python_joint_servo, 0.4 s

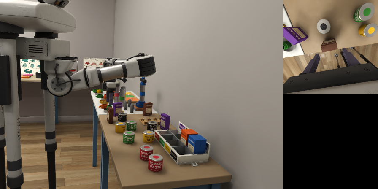R joints -8 104 -87 122 -77 85 -72, 376 381 128, 0 0 -100, 38 -93 0, 74. Torso joints 608. Base. Camera 621 -958 452, -4 98 -20, 100 6 6
arm.servo_j([-0.142, 1.807, -1.524, 2.134, -1.345, 1.485, -1.256])
arm.gripper.move(0.074)
torso.move(0.608)
base.move(0.000, 0.000, 0.000)

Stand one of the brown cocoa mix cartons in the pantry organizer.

arm.servo_j([-0.148, 1.796, -1.541, 2.117, -1.361, 1.481, -1.285])
